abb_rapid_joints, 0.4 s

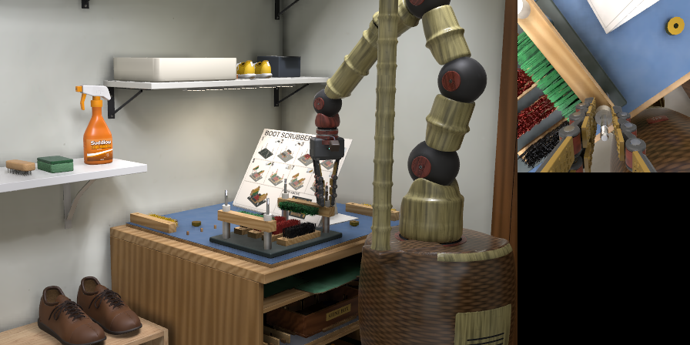R joints -23 -17 34 121 0 43 35, 348 134 129, 0 -1 -100, -19 -98 1, 20. Torso joints 198. Base. Camera -1406 1107 541, 91 -39 -17, -40 -92 1
MoveAbsJ [-23.0,-17.5,33.8,121.3,-0.4,42.6,34.5], vmax, fine, tool0;
g_MoveTo 19.8;
Set_torso [197.9];
Set_base [0.0,0.0,0.0];

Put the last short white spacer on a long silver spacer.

MoveAbsJ [-23.0,-17.5,33.9,121.4,-0.5,42.6,34.6], vmax, fine, tool0;
g_MoveTo 31.9;
Set_base [0.1,0.0,0.0];
